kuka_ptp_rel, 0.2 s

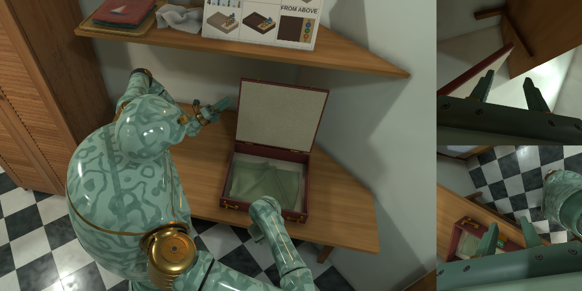R joints 81 44 -97 128 92 -98 17, 377 -154 191, 18 2 -98, -97 -15 -18, 41. L joints 60 77 -107 107 -55 -102 63, 459 407 331, 84 -6 53, -49 -48 73, 54. Torso joints 395. Base. Camera 45 -524 1184, 24 62 -75, 93 -36 1

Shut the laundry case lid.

L: PTP_REL {A1 1.41, A2 1.14, A3 -0.75, A4 -4.40, A5 -6.51, A6 3.10, A7 -2.06}
L: GRIP(55.1)
